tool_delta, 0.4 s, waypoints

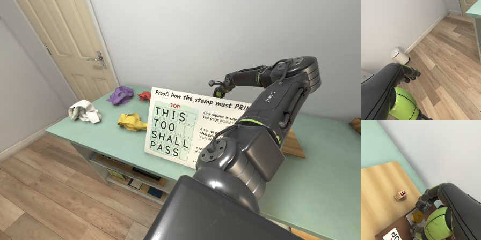R 243 430 696, 0 100 0, -6 0 100, 32, tips 15 23 125, 24 71 126, 6 70 125, -10 41 64, -21 40 58. L -571 240 -69, 0 100 0, 87 0 -50, 96, tips 15 12 123, 21 -106 124, 4 -106 125, -13 -107 122, -28 -104 102. Base. Head -60 40. Camera 486, 0 65 76, 100 0 0

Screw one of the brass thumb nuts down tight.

R499500500500500501491t500506500i500494500m500496500r500500501l500499501 L500500500500500500500 B500500500 E501500
